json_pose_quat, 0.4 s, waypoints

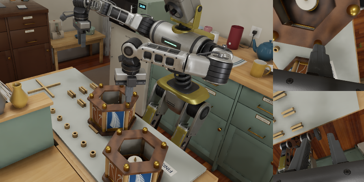R 364 -364 232, 0 0 -100, -18 -98 0, 34. L 443 105 185, 0 0 -100, -86 51 0, 0. Base. Camera 1009 726 735, -60 -61 -52, -75 66 8
{"right": {"position": [0.364, -0.364, 0.232], "rotation": [0.001, -0.996, 0.088, -0.001], "gripper": 0.034}, "left": {"position": [0.443, 0.105, 0.185], "rotation": [0.001, 0.497, -0.868, 0.000], "gripper": 0.000}, "base": [0.000, 0.000, 0.000]}

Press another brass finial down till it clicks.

{"right": {"position": [0.364, -0.364, 0.231]}, "left": {"position": [0.445, 0.106, 0.165], "rotation": [0.000, 0.497, -0.868, 0.000]}}
